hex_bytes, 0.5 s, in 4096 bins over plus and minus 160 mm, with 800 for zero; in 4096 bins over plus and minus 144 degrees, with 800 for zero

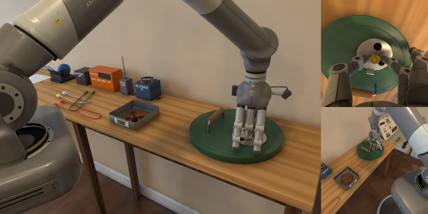R 265 445 685, 0 100 0, -42 0 -91, 35, tips 0 -30 175, 30 99 174, 0 28 178, -30 103 173. Camera 1379, -3 44 90, 100 8 0

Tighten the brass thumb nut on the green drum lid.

7FE7FE8028027FD47DC238007F28008008CE7648008008008008A877D
